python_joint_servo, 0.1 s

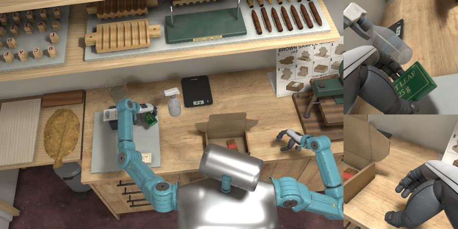R joints -10 51 24 124 80 -73 17, 375 -321 132, -7 50 -87, 99 14 0, 40, tips 15 20 124, 21 74 126, 4 75 125. L joints 61 37 -30 53 77 -80 -57, 593 350 96, 0 1 -100, -57 82 0, 51, tips 15 -12 125, 21 -78 125, 4 -79 125. Torso joints 384. Base. Camera -391 107 1676, 53 6 -84, -1 -100 -8
right.servo_j([-0.167, 0.889, 0.418, 2.156, 1.404, -1.270, 0.301])
right.gripper.move(0.040)
right.move_thumb(0.015, 0.020, 0.124)
right.move_index(0.021, 0.074, 0.126)
right.move_middle(0.004, 0.075, 0.125)
left.servo_j([1.069, 0.650, -0.530, 0.930, 1.340, -1.401, -1.000])
left.gripper.move(0.051)
left.move_thumb(0.015, -0.012, 0.125)
left.move_index(0.021, -0.078, 0.125)
left.move_middle(0.004, -0.079, 0.125)
torso.move(0.384)
base.move(0.000, 0.000, 0.000)

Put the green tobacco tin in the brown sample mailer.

right.servo_j([-0.168, 0.889, 0.417, 2.156, 1.402, -1.269, 0.301])
right.move_thumb(0.015, 0.019, 0.124)
left.servo_j([0.945, 0.739, -0.543, 1.262, 1.398, -1.400, -0.822])
left.gripper.move(0.036)
left.move_thumb(0.016, -0.026, 0.123)
left.move_index(0.021, -0.068, 0.124)
left.move_middle(0.004, -0.074, 0.124)
